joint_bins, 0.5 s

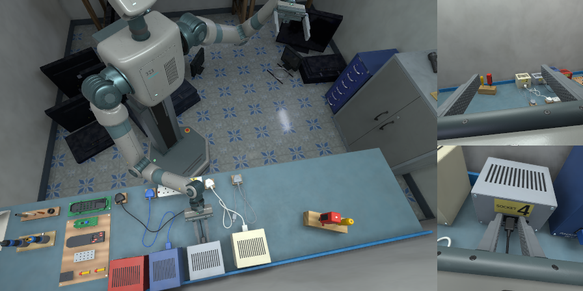R joints 14 13 -15 101 -28 -76 -127, 683 -367 57, 65 -51 -56, -61 -79 0, 34. L joints 0 55 56 112 -55 80 -24, 437 488 549, 63 -77 -7, -76 -64 11, 128. Torso joints 823. Base. Camera 718 -340 1150, -26 33 -91, 75 66 3

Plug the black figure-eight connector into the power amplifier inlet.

127 128 127 142 128 115 122 68 128 128 128 128 128 128 128 255 128 128 128 128
